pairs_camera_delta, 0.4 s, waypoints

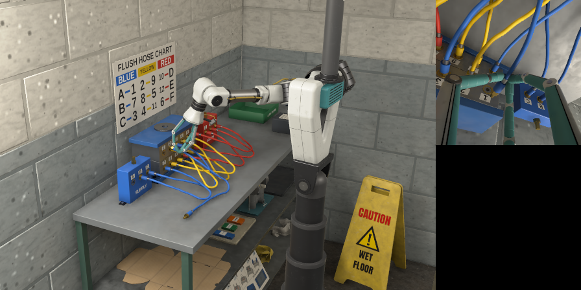R -158 24 2241, -38 85 38, -40 22 -89, 3, tips 0 -15 197, 1 2 197, -4 5 196. Base. Camera 1027, 1 -93 -38

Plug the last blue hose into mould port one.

position x=-10 y=+21 z=+25 rotation rx=+0.1 ry=+1.7 rz=+0.9 grip=+34 thumb thumb_x=+0 thumb_y=+24 thumb_z=-9 index index_x=-29 index_y=-18 index_z=-17 middle middle_x=+25 middle_y=-17 middle_z=-13 | base forward=+0 left=+0 turn_left=+0.0
